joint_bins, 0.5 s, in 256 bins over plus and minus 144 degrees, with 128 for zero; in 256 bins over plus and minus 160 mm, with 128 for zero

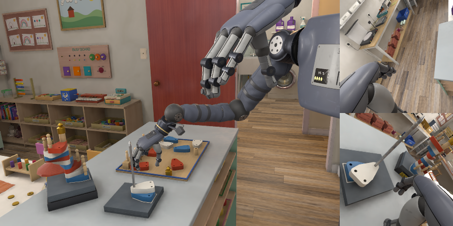R joints 11 36 -9 96 26 -60 7, 562 -375 85, 8 -11 -99, 100 6 7, 62, tips 15 8 124, 23 85 125, 7 86 125, -10 40 66, -22 39 60. L joints 97 47 -67 114 72 -98 61, 519 178 466, 0 0 -100, -100 0 0, 96, tips 15 12 123, 21 -106 124, 4 -106 125, -13 -107 122, -28 -104 102. Torso joints 794. Base. Camera 760 546 541, -30 -92 -26, -95 32 -5

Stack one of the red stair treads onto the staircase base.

128 123 133 128 117 122 142 164 128 128 128 128 128 128 128 128 128 128 128 128 128 128 128 128 128 128 128 128 128 128 255 128 128 128 128 128 128 128 128 128 128 128 128 128 128 128 128 128 128 128
